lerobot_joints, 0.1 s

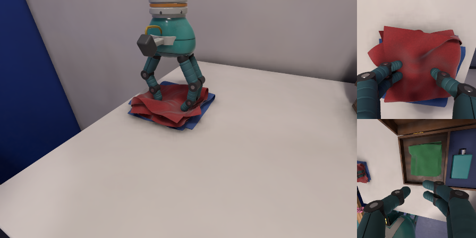R joints 115 79 -101 87 128 -78 115, 492 -292 229, 1 30 -95, -1 -95 -30, 22, tips 0 -20 146, 12 19 146, -12 20 147. L joints 86 58 -85 100 90 -74 -32, 465 188 21, -1 -2 -100, 2 100 -2, 51, tips 0 34 145, 12 -34 147, -12 -33 147. Torso joints 481. Base. Head 26 35. Camera 187 38 193, 73 36 -58, 44 -90 0
{"right_j1.pos": 114.8, "right_j2.pos": 79.1, "right_j3.pos": -101.4, "right_j4.pos": 86.9, "right_j5.pos": 128.4, "right_j6.pos": -77.9, "right_j7.pos": 115.2, "right_grip.pos": 17, "right_thumb_x.pos": 0.0, "right_thumb_y.pos": -19.7, "right_thumb_z.pos": 145.5, "right_index_x.pos": 11.5, "right_index_y.pos": 19.1, "right_index_z.pos": 146.2, "right_middle_x.pos": -11.5, "right_middle_y.pos": 19.7, "right_middle_z.pos": 147.0, "left_j1.pos": 86.4, "left_j2.pos": 58.4, "left_j3.pos": -84.6, "left_j4.pos": 99.5, "left_j5.pos": 90.4, "left_j6.pos": -73.7, "left_j7.pos": -31.9, "left_grip.pos": 40, "left_thumb_x.pos": 0.0, "left_thumb_y.pos": 34.3, "left_thumb_z.pos": 145.3, "left_index_x.pos": 11.5, "left_index_y.pos": -33.5, "left_index_z.pos": 147.0, "left_middle_x.pos": -11.5, "left_middle_y.pos": -33.4, "left_middle_z.pos": 146.9, "t1.pos": 481.1, "forward.pos": 0.0, "left.pos": 0.0, "turn_left.pos": 0.0, "pan.pos": 25.8, "tilt.pos": 35.4}

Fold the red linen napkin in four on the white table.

{"right_j1.pos": 114.9, "right_j2.pos": 79.1, "right_j3.pos": -101.4, "right_j4.pos": 86.9, "right_j5.pos": 128.4, "right_j6.pos": -78.0, "right_j7.pos": 115.3, "right_grip.pos": 17, "right_thumb_x.pos": 0.0, "right_thumb_y.pos": -19.6, "right_thumb_z.pos": 145.6, "right_index_x.pos": 11.5, "right_index_y.pos": 18.7, "right_index_z.pos": 146.0, "right_middle_x.pos": -11.5, "right_middle_y.pos": 20.0, "right_middle_z.pos": 147.0, "left_j1.pos": 85.8, "left_j2.pos": 59.9, "left_j3.pos": -84.5, "left_j4.pos": 99.8, "left_j5.pos": 90.4, "left_j6.pos": -73.7, "left_j7.pos": -33.2, "left_grip.pos": 41, "left_thumb_x.pos": 0.0, "left_thumb_y.pos": 34.9, "left_thumb_z.pos": 145.5, "left_index_x.pos": 11.5, "left_index_y.pos": -33.0, "left_index_z.pos": 147.1, "left_middle_x.pos": -11.5, "left_middle_y.pos": -33.3, "left_middle_z.pos": 147.1, "t1.pos": 481.0, "forward.pos": -0.1, "left.pos": 0.0, "turn_left.pos": 0.0, "pan.pos": 25.8, "tilt.pos": 35.4}
